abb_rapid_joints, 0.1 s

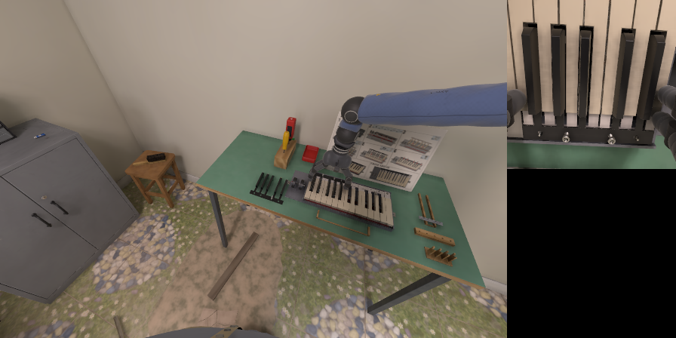R joints 102 34 -119 97 -67 7 75, 792 -221 51, 0 1 -100, 23 97 1, 137, tips 0 -81 177, 15 79 178, -15 79 178. Torso joints 686. Base. Camera 131 3 703, 71 14 -69, 19 -98 -1
MoveAbsJ [102.3,34.4,-119.5,97.3,-66.5,7.0,74.9], vmax, fine, tool0;
g_MoveTo 137.1;
Set_thumb [0.0,-80.8,176.8];
Set_index [15.2,79.0,178.2];
Set_middle [-15.2,78.6,178.1];
Set_torso [686.0];
Set_base [0.0,0.0,0.0];

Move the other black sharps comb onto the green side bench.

MoveAbsJ [102.3,34.5,-119.4,97.4,-66.3,7.0,74.9], vmax, fine, tool0;
g_MoveTo 131.7;
Set_thumb [0.0,-77.8,176.8];
Set_index [15.2,74.0,178.2];
Set_middle [-15.2,73.6,178.1];
